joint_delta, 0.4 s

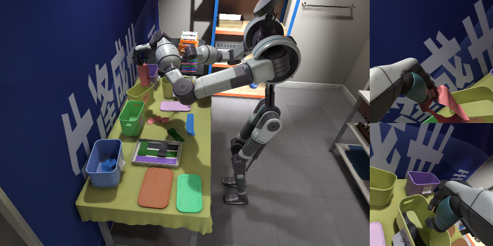R joints 26 48 -21 123 11 -100 78, 594 -380 211, 10 -1 -99, 67 -74 8, 22, tips 21 37 153, 30 79 155, 6 80 155. L joints 78 11 -62 89 21 -85 54, 814 -137 394, 24 2 -97, -96 12 -23, 0, tips 20 -50 153, 31 -63 155, 6 -64 151. Torso joints 548. Base. Camera 384 1386 1125, 6 -78 -63, -100 -9 2

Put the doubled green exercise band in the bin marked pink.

R500499499500500499500499t500500500i500500500m500500500 L528421486384474557500500t509450470i497537479m500509495 B500500500
